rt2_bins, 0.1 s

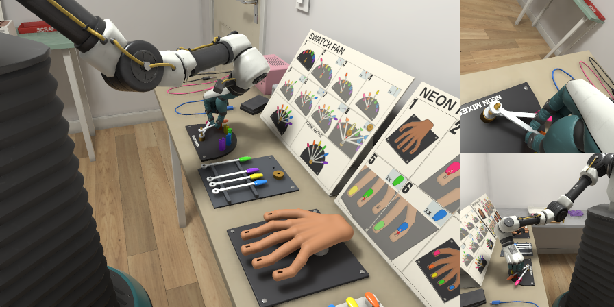R 495 -265 815, 0 6 -100, 12 99 6, 0, tips 15 38 124, 16 56 126, 6 45 64, -10 42 57, -22 41 52. Base. Camera -253 -819 1299, 70 47 -54, 56 -83 0

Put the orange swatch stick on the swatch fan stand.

0 128 128 127 128 128 128 255 128 128 128 128 128 128 128 128 128 128 128 128 128 128 128 128 128 128
